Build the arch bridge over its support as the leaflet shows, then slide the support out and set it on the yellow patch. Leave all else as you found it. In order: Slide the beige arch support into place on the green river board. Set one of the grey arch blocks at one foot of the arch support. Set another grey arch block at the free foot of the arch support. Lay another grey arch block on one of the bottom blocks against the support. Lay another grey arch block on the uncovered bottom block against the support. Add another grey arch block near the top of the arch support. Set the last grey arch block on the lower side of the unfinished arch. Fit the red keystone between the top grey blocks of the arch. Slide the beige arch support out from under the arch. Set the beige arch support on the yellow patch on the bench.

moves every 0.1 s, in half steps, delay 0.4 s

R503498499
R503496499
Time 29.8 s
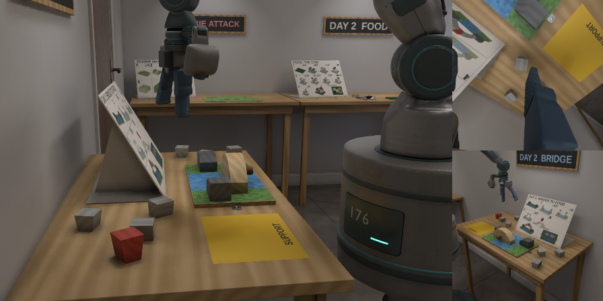C514 R473544501501600500552499415090e549424488

hold
Re503508499
R503496499e508516498
Re511520497
Re511520497
Re511524497
Re513528498
Re514530497
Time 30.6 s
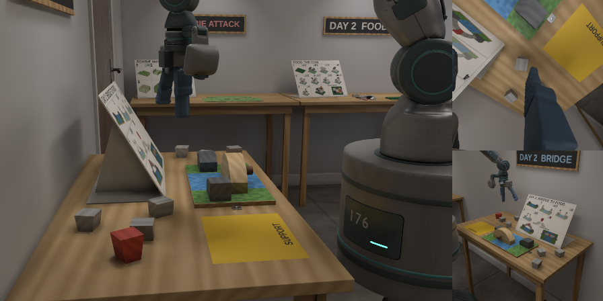C514 R473544501501600500552499415090e551427487

Re514532497
R503496499e514534497
Re514536497
Re514536497
Re514536497
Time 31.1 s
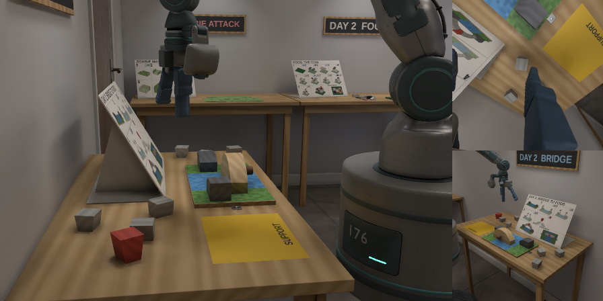C514 R473544501501600500552499415090e555434486

Re513536498
Re511538497
Re511538497
Re511538497
Re510538499
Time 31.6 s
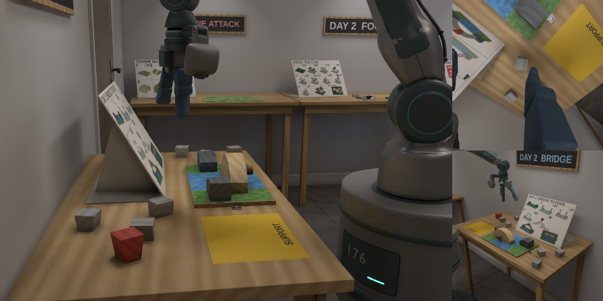C514 R473544501501600500552499415090e559443486

R503498499e508540498
Re506536499
Re503528499
R503498499e503520499
Re500516500
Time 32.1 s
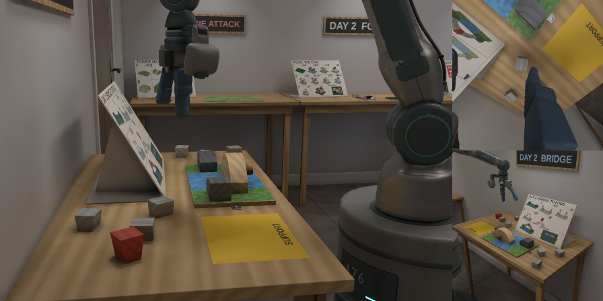C514 R473544501501600500552499415090e562452485

hold
hold
hold
hold
E501502
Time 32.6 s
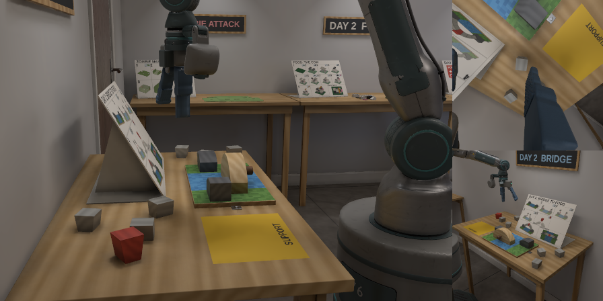C514 R473544501501600500552499415090e564457485

E506513
E512527
E514532
hold
hold
hold
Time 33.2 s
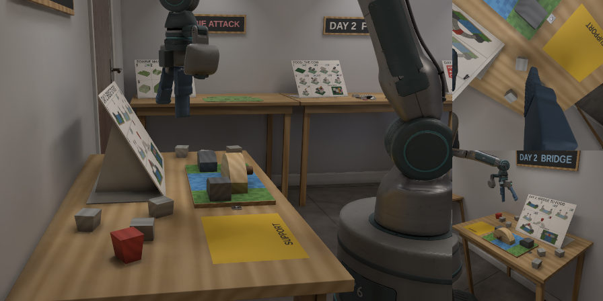C514 R473544501501600500552499415090e563457485

hold
hold
hold
hold
R512500507504502505460
R524502515507504511460
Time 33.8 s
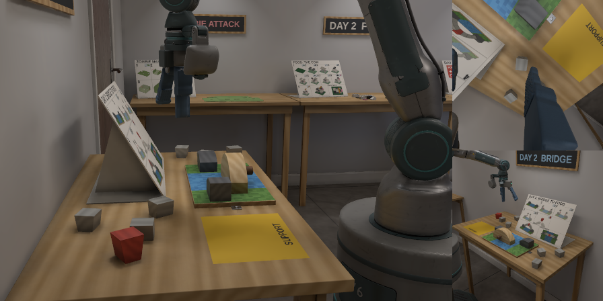C514 R473544501501600500552499415090e563457485

R547496526511506523460
R568488538515508533473
R584482547517510538500
R588484552516512541500
R586494559512514541500
R584508563507514538500
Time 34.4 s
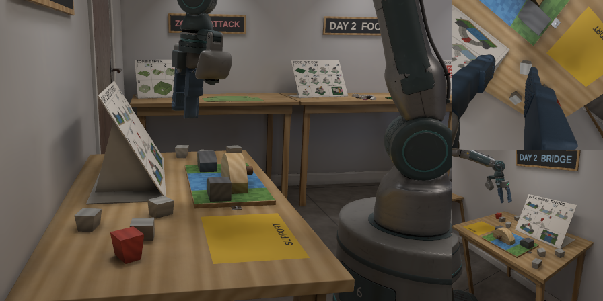C514 R481544507486599507548513413042e580453483

R577528565500514534500
R567546563494512530500
R555560560489510523500
R544570558485510517500
R535580555480508511500
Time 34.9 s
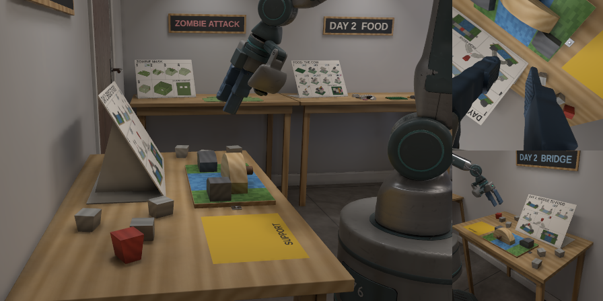C514 R503545522455587518529534410042e611452472

R531586552475506509500
R526586546473504505500
R523582539472504501500
R520568533476502497500
R520554526480502497500
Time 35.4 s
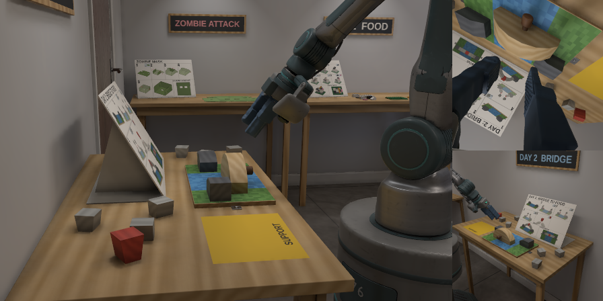C514 R514564536442581508517521404042e600451476

R517534518486500497500
R512520510492500497500
R507506505
R504500501
R502498498500500500500
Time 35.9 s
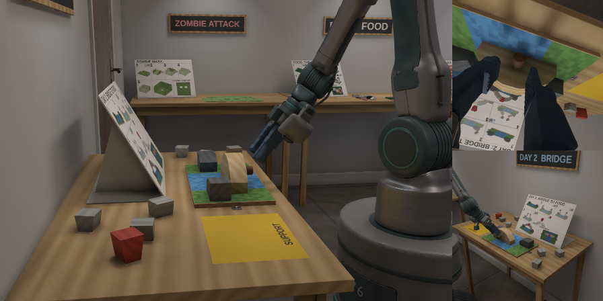C514 R519581544443581492515501401042e586454498

hold
hold
R496502497
R490510497
R483520495
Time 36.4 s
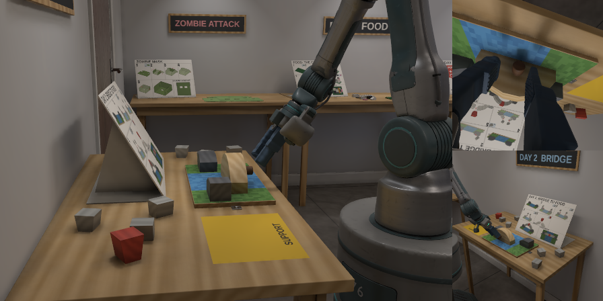C514 R520582545443582491515499401042e585454500

R478528497
R479530495
R483524495
R488516496
R494510499
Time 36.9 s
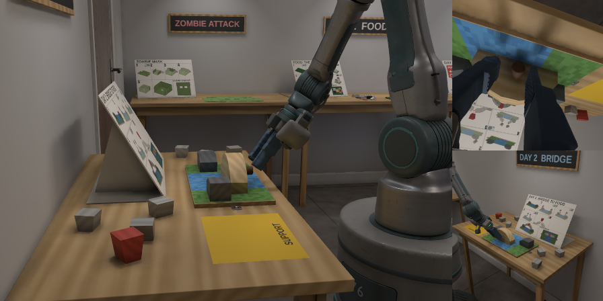C514 R516586544444582491515499401042e582456504

R496504501
R497500506
hold
hold
R502498498500500500473
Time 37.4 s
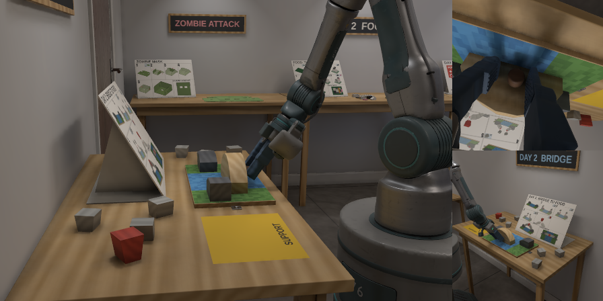C514 R513591544443582491515499401042e578458508

hold
hold
hold
hold
hold
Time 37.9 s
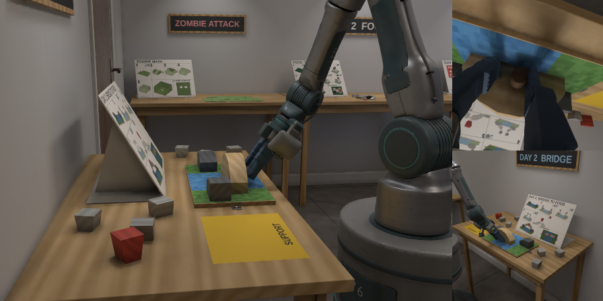C514 R513591545443582491515499401038e578458508

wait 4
R502496498
hold
hold
R503496505
R502496510500502502500
R501496520500504502500
R500496526500506500500
R500496528500506500500
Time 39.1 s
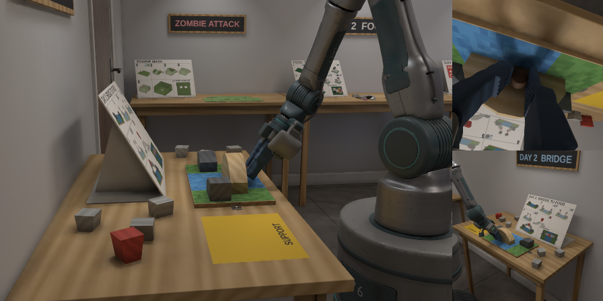C514 R513591544444582491515500401023e578458508

R501498524
R502498518500504502500
R501496510
R502496504
hold
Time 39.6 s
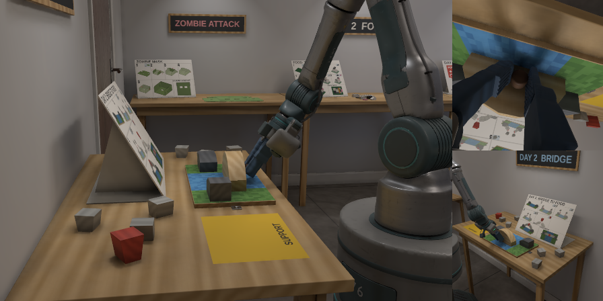C514 R512591550443582493511499401023e577459511

hold
hold
R498498498
R494498497
R490498497498498502500
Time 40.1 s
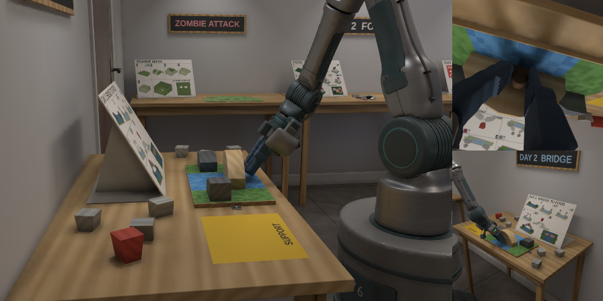C514 R512591553442582494510499401023e577459512

R488498497
R490498497500498504500
R494498495
R499496494
R498496496500496500500
R496498498
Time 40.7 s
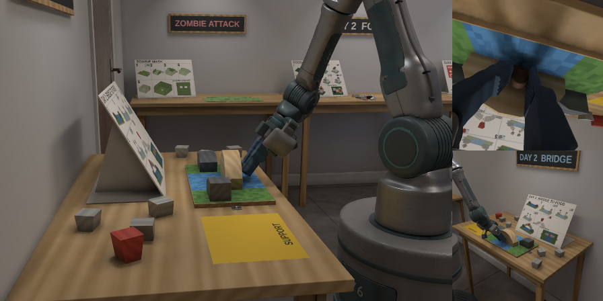C514 R510591552442581493511499401023e576460513

R494498499500494500500
R490498499500494500500
R488498498
R490498499500498500500
R490496500500498500500
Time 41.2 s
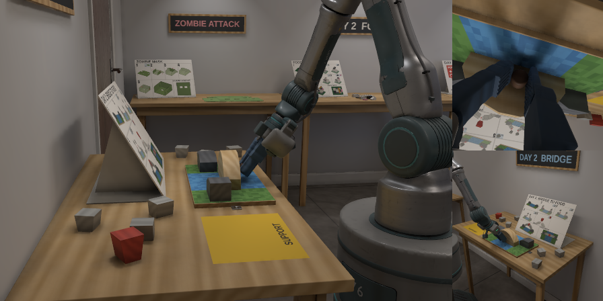C514 R509591552442581491513499401023e575460513

R488496500
R488498498
R490498498
R490498498
R488498498
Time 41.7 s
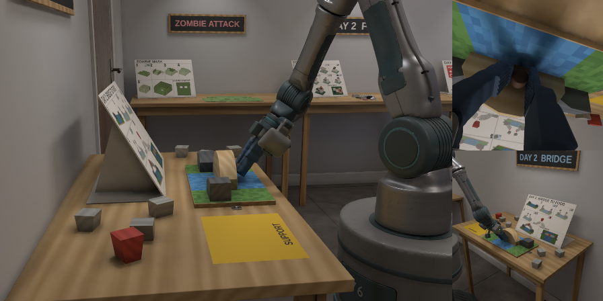C514 R506591552442581489516498401023e574461514

R488498498
R488498498
R488498498
R488498498
R488498498
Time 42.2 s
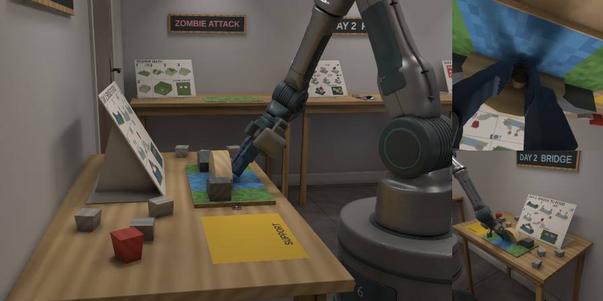C514 R503591551442581489516499401023e572461514

R488498498
R490498498
R492498499
hold
hold
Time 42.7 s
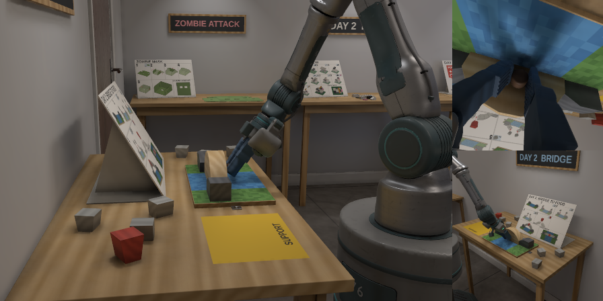C514 R499591551442581489516498401023e570462514

hold
R500498500500500502536
hold
hold
hold
hold
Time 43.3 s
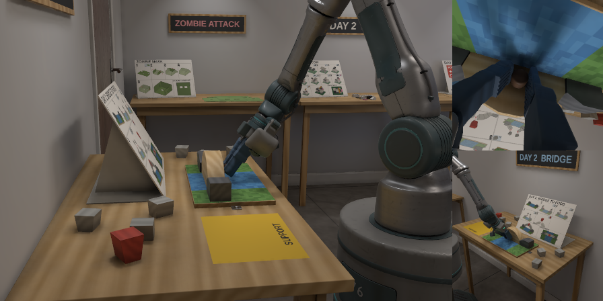C514 R498591551442581489516499401023e570462514

hold
R502498498
R503498494
R507492495
R514482498
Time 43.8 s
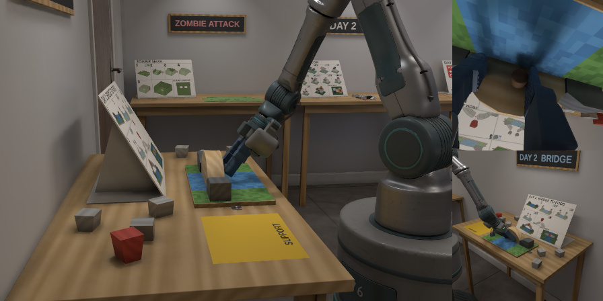C514 R498591551442580489516498401059e570462514

R528464502
R544442505
R544428493503500496500
R530424466505504493500
R500436437506506489500
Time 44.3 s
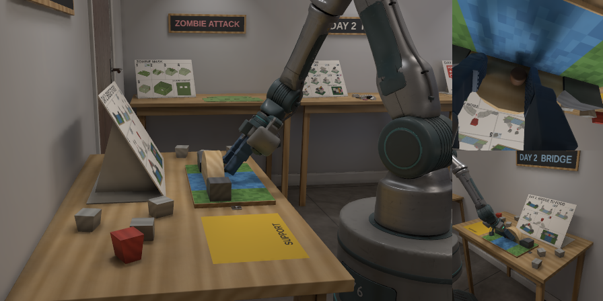C514 R501588551441580489516499401059e573460512

R473456417506506489500
R451476412506506489500
R441486409506508489500
R436490410505508491500
R432494413505508493500
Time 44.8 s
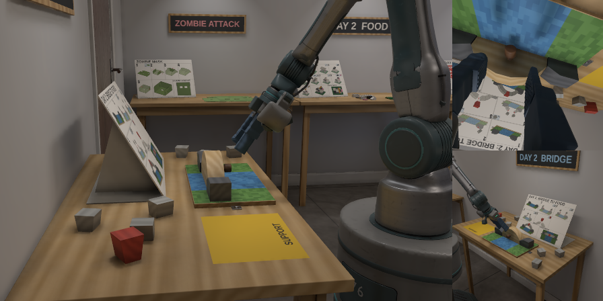C514 R504572540447584495513502401059e585453492

R429498415503508494500
R426502418501508494500
R425506419500508496500
R424510420500508498500
R423512421498508500500
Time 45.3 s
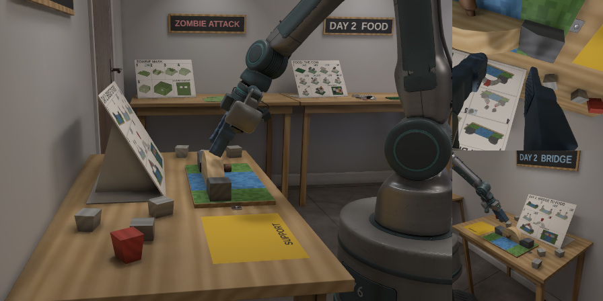C514 R487570517455589504505507400059e583452485

R422514424498508500500
R421518427496506500500
R420522428496506502500
R419524431494506504500
R418524430494506504500
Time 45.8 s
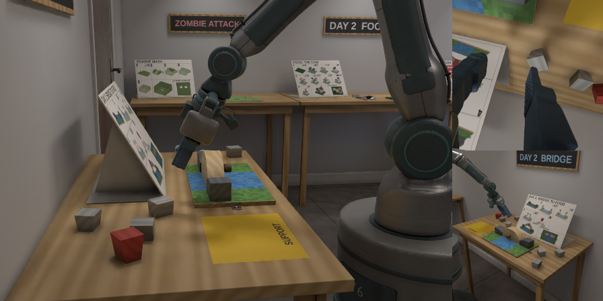C514 R467573497458590508498508400059e568456483

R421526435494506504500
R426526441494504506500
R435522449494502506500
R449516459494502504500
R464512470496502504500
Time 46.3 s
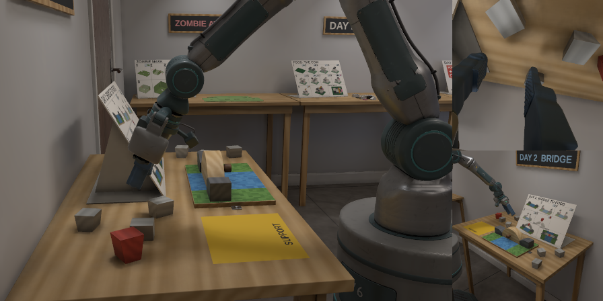C514 R445580479457590507493504400059e548464477

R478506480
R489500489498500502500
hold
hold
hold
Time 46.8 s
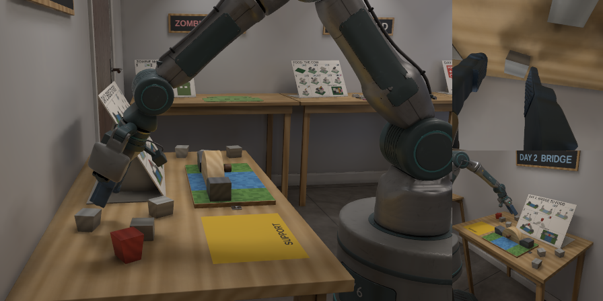C514 R432585469454589505491501400059e538470473

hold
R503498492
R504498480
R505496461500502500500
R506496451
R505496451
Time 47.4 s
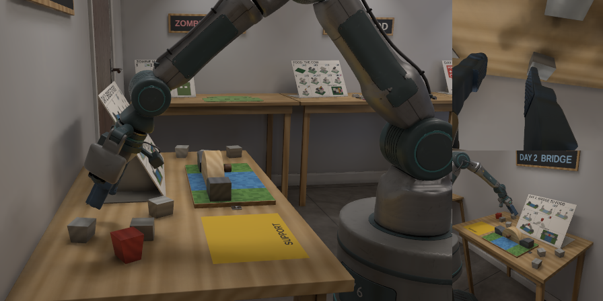C514 R431585468454589504491500400059e538471473

R506498459
R505496471
R504498481
R503496492
hold
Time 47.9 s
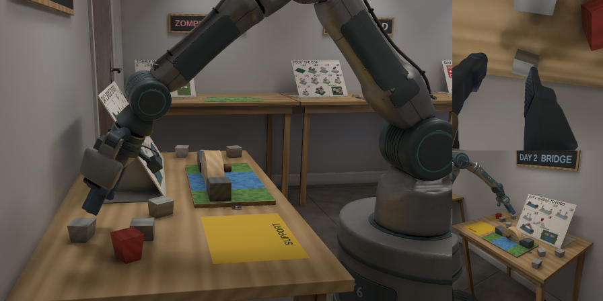C514 R432584458454589505490500401059e538471468

hold
R502498500
hold
R496508500
R492518501
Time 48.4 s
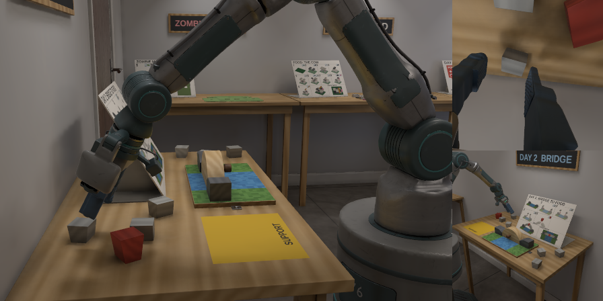C514 R432584455454589505490500401059e538471467

R482534502
R478542502
R478542502
R484534502
R490520501
R496512500
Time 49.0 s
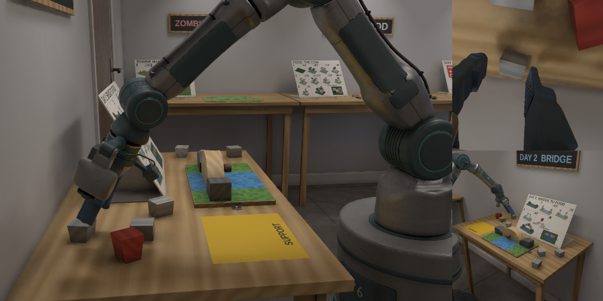C514 R429590455454589505490500401059e533476466

R498504504
R501502506
R501498506
hold
hold
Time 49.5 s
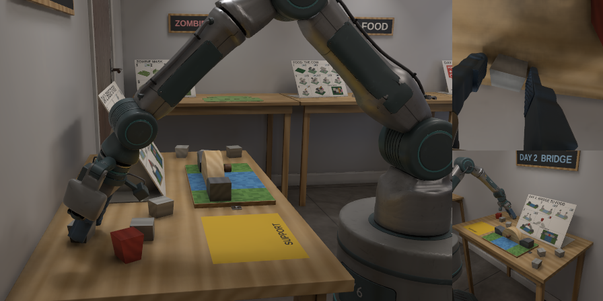C514 R426597456454589505490500401059e528480466

R504496498498500500477
hold
hold
R502498500
hold
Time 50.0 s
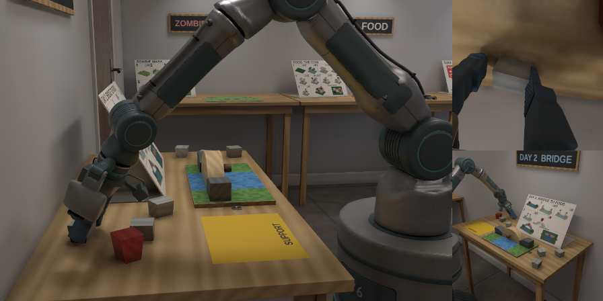C514 R425598457454589505490500401059e528480466

hold
R502484500500500500490
R504470502502498500500
R518448514506486501500
R535436529510474501500
R557438549512464499500
R573452563518458498500
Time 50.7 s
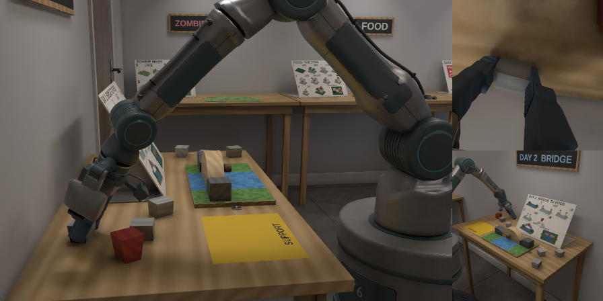C514 R426596457454589504490499401044e529478467

R580464570522452498500
R582468571525450495500
R582472572530448493500
R583474574533448490500
R583476575536448486500
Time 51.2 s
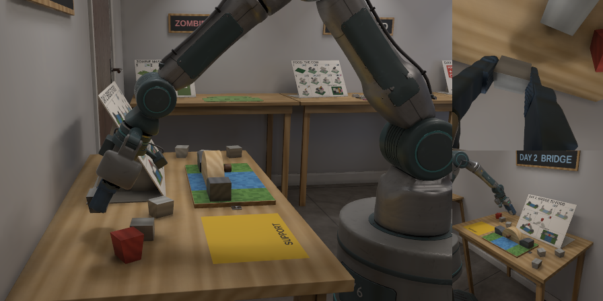C514 R438583468453588501519511402044e545466475

R585478577538446483500
R584480577539448479500
R584482576540450476500
R582484575540450474500
R581484576541452472500
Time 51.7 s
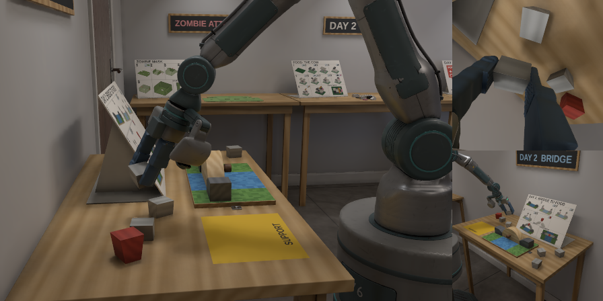C514 R459576487459591504562531428044e562458481

R581486577540454468500
R581490578539456465500
R578494577537460466500
R571502571533466466500
R555512558528474472500
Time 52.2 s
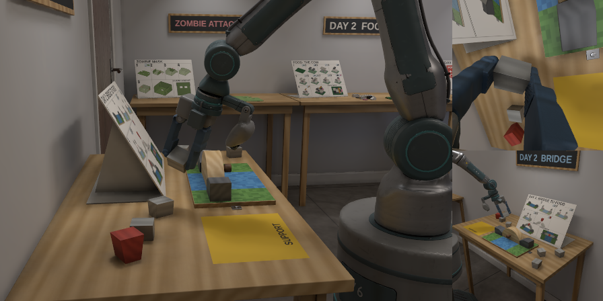C514 R480573506474595520592530475044e573454483

R538522544522480476500
R518522527513488485500
R509516513507494493500
R503508505
hold
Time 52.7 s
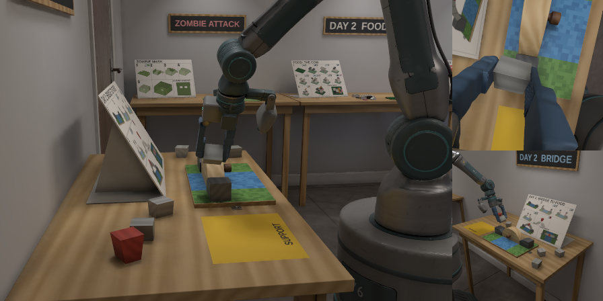C514 R497574523491592539599505511044e574454484

hold
hold
R500508510
R499518520
R498524526502500502500
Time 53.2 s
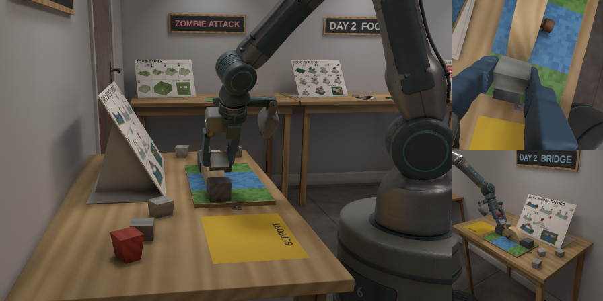C514 R499577526494590543599500515044e571455484

R499522522
R502518512
R501512506
R502508502
R502506502
hold
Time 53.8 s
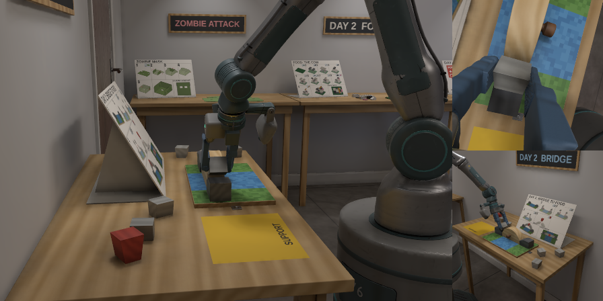C514 R498583531493590543599500515044e566457487

R502500500
hold
hold
R502500500500500500515
hold
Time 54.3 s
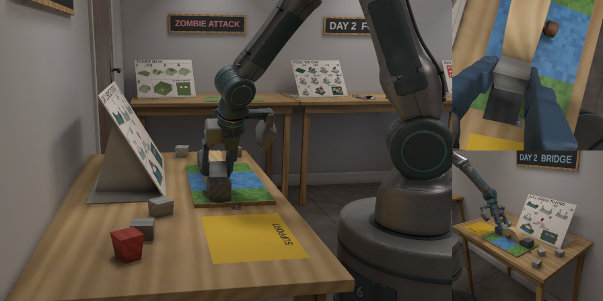C514 R498585532493590543599500515044e564457487

hold
R502496498
R504496499
R508496499
R509490497
R507480491
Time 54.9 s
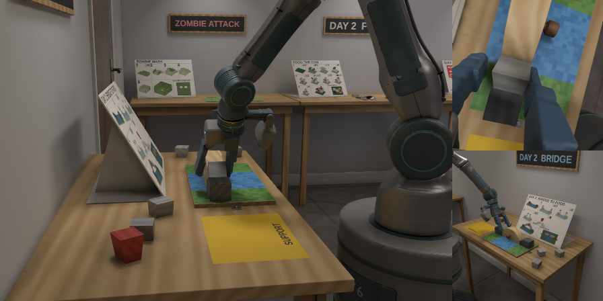C514 R498586532493590543599500515059e564457487

R505460481500498500500
R501436466500494500500
R486440445500484500500
R458470426498472500500
R435504419498462500500
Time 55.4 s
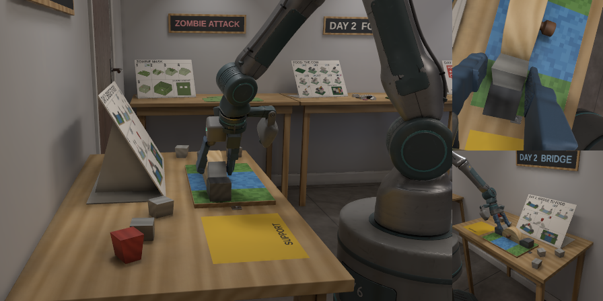C514 R499582530493590543599500515059e568456486

R425528419500458500500
R426536423502458501500
R429536427504462502500
R441528436503468504500
R453520447501474503500
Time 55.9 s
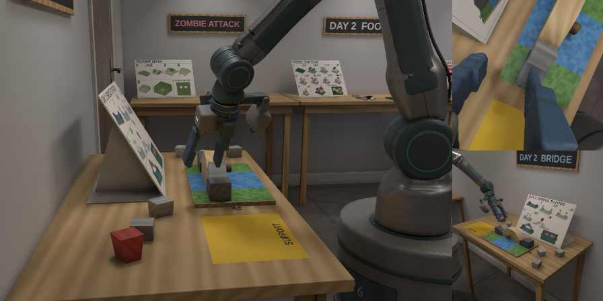C514 R487577512483590540592500540059e569455481

R466512461500482503500
R477506474500490503500
R489502486499494502500
R498500493
hold
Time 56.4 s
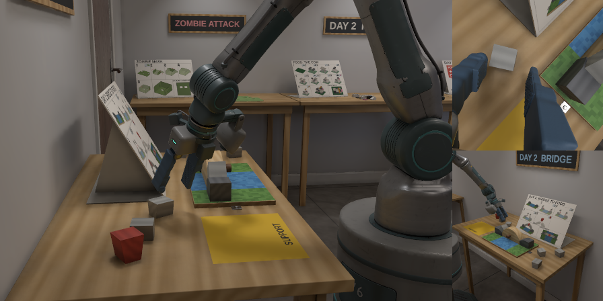C514 R472584497472589537578499562059e558459477

hold
hold
R499506504
R495518509
R489534517
R484544518502500501500
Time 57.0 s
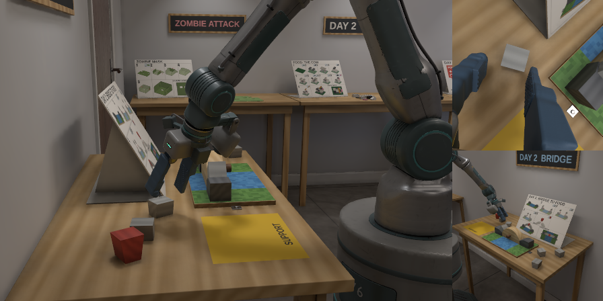C514 R471584495470589536576500565059e557460476

R486542517
R490534512
R495520509
R498512506
R496504502
